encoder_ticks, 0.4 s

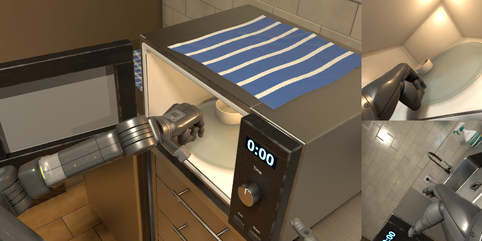R joints 56 25 -46 131 -7 -67 141, 511 -9 1142, 55 83 10, 83 -55 7, 96, tips 15 -12 123, 21 106 124, 4 106 125, -13 107 122, -28 104 102. L joints 42 60 -23 105 24 -55 45, 613 430 971, 54 13 -83, -81 -19 -56, 0, tips 21 -44 80, 17 -48 125, 6 -44 74, -10 -40 66, -22 -39 60. Torso joints 225. Camera 113 -165 1589, 48 64 -60, 81 -59 1
2682,2333,1522,3536,1968,1286,3649,96,15,-12,123,21,106,124,4,106,125,-13,107,122,-28,104,102,2521,2736,1792,3238,2319,1423,2565,0,21,-44,80,17,-48,125,6,-44,74,-10,-40,66,-22,-39,60,225

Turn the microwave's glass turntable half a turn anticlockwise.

2683,2333,1522,3536,1969,1286,3649,96,15,-12,123,21,106,124,4,106,125,-13,107,122,-28,104,102,2512,2742,1783,3286,2363,1437,2539,0,21,-44,80,18,-44,123,6,-43,75,-10,-40,66,-22,-39,60,224
